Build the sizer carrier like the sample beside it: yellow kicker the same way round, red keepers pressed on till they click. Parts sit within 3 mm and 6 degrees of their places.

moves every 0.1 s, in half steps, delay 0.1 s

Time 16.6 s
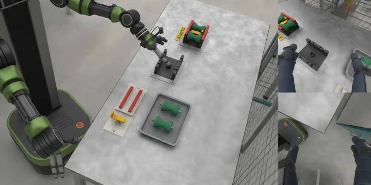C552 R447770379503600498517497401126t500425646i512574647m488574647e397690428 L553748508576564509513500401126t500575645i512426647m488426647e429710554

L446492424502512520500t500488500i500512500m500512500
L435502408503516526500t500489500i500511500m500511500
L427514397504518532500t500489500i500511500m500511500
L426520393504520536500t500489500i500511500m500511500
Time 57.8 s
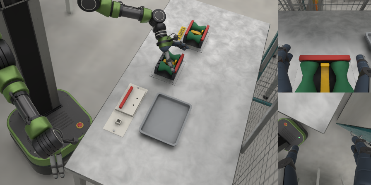C552 R447770379503600498517497401126t500425646i512574647m488574647e397690428 L575771521573562470456508410126t500586639i512414640m488416640e460709550

Lt500494503i500505503m500503502
Lt500486506i500513506m500511506
Li500513506m500511506
Li500511504m500511504
Lt500492501i500509502m500509502
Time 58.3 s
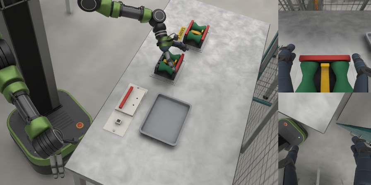C552 R447770379503600498517497401126t500425646i512574647m488574647e397690428 L576771521573562470456508410126t500575644i512424645m488423645e460709550

Lt500493501i500507501m500512501
Lt500494500i500506500m500506500
Lt500495500i500505500m500505500
Lt500498500i500501500m500499500
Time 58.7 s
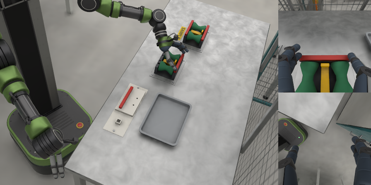C552 R447770379503600498517497401126t500425646i512574647m488574647e397690428 L576771521573562470456508410114t500567646i512434647m488436647e460709550

Lt500494501i500504501m500505501
Lt500498500i500502500m500502500
L498502500t500492501i500506501m500506501
L498506500502500500500t500501499i500500499m500499499
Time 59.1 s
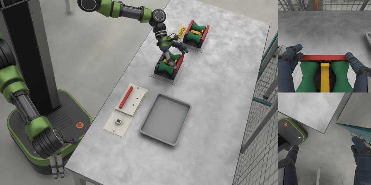C552 R447770379503600498517497401126t500425646i512574647m488574647e397690428 L575771521573562470456508410105t500561646i512438647m488439647e460709550

L498512500
L496516501
L496522501t500504500i500499500m500499500
L496528501
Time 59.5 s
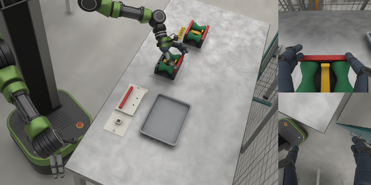C552 R447770379503600498517497401126t500425646i512574647m488574647e397690428 L576772521573561470456508410104t500560645i512438646m488439646e461709550

L496534499t500504500m500499500
L496536499t500504500m500499500
L496538499t500505499
L496536499m500499500
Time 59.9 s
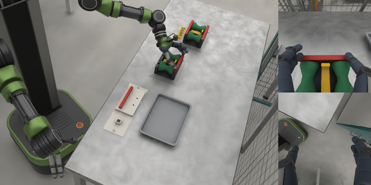C552 R446770379503600498517497401126t500425646i512574647m488574647e397690428 L576772521574560469456507410105t500561646i512438647m488439646e462709550

L496526499
L495512497t500506499
L495502497
L496494499t500507499
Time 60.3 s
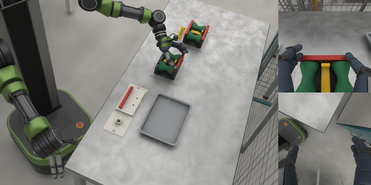C552 R447770379503600498517497401126t500425646i512574647m488574647e397690428 L576772521573561469456507410105t500560646i512438647m488439646e462709550

L496492499m500499500
Lt500505499
Lt500500499
Lt500497500m500501500
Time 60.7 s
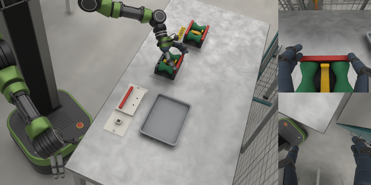C552 R447770379503600498517497401126t500425646i512574647m488574647e397690428 L576772521573562470456508410112t500567645i512438647m488438646e460709550

Lt500496501
Lt500502501i500496500m500496500
L498496500t500511500i500487500m500487500
Lt500520495i500480495m500479495
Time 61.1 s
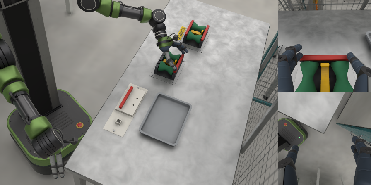C552 R447770379503600498517497401126t500425646i512574647m488574647e397690428 L575771521573562470456508410113t500566645i512436647m488436646e460709550

L498496500t500517494i500483494m500483494
L498500500
L494508499496500501500i500495497m500495497
L492520499494498501500
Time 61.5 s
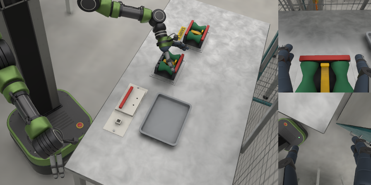C552 R447770379503600498517497401126t500425646i512574647m488574647e397690428 L575771521573562470456508410126t500585640i512417641m488417641e460709550

L492524499494498501500t500501499
L494522501496500501500
L496514501
hold
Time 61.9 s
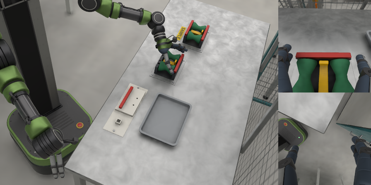C552 R447770379503600498517497401126t500425646i512574647m488574647e397690428 L575775521572561469457505410126t500586639i512416641m488416640e461709550

hold
L498498500
hold
Lt500496502i500505503m500505503
Lt500490506i500506504
Lm500505503
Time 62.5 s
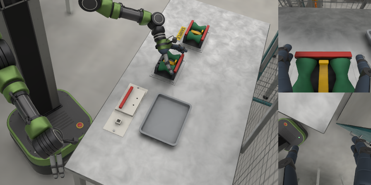C552 R447770379503600498517497401126t500425646i512574647m488574647e397690428 L574776521572562468456505410126t500584640i512418642m488417642e461709550

Lt500497502i500506503m500505503
Lt500498502m500505503
Lt500499500m500501500
Lt500495502i500504501m500503501
Lt500494502i500504502m500505502
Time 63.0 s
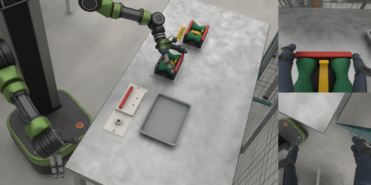C552 R447770379503600498517497401126t500425646i512574647m488574647e397690428 L574776521572562469456505410126t500578644i512424645m488421644e461709550

hold
L498496500t500493503i500505502m500508504
L498492500t500495502i500503501m500507503
Lt500496502m500506503
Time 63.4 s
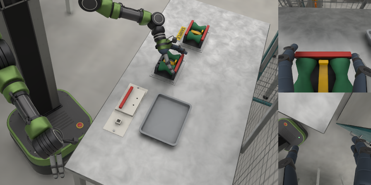C552 R447770379503600498517497401126t500425646i512574647m488574647e397690428 L574776521572562468456505410126t500576645i512428647m488421644e461709550

Lt500498502i500499500
Lt500498501m500505502
hold
hold
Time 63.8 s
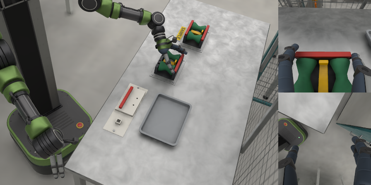C552 R447770379503600498517497401126t500425646i512574647m488574647e397690428 L574775521572562468456505410126t500576645i512429647m488421644e461709550

Lt500499501m500502501
L500494500502500498500t500500501m500499500
L498478500t500501499i500499499m500498499
L494460499t500502498i500497498m500497498
L479452487t500505497i500494497m500496497
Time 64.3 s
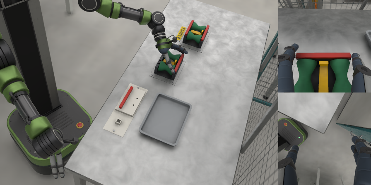C552 R447770379503600498517497401126t500425646i512574647m488574647e397690428 L575774520573561469456506410126t500577645i512429647m488420644e460709550

L460454471t500512492i500485491m500489492
L431468445t500519487i500477487m500481488
L408480427t500521485i500475485m500482488
L393494415
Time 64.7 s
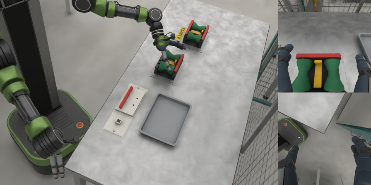C552 R447770379503600498517497401126t500425646i512574647m488574647e397690428 L569767516573561469456506410126t500588638i512415640m488409637e452710549

L388500410
L388506410i500498497
L389510412498502500500
L391514414
